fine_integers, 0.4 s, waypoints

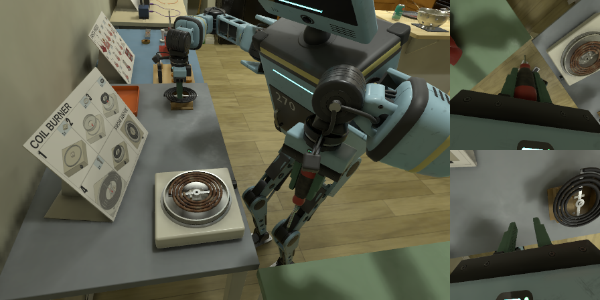R 332 -411 127, 1 0 -100, -38 -92 0, 33. L 402 295 285, 0 0 -100, 28 -96 0, 29. Base. Camera 762 506 681, -46 -61 -64, -84 54 8
33222,-41093,12690,-30807,6143,-174,3281,40230,29539,28493,-31098,-4386,35,2872,0,0,0

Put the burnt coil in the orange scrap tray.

39460,-27140,13078,-30754,5982,-131,3281,40219,29541,28555,-31109,-4387,25,34,-9,-7,-1
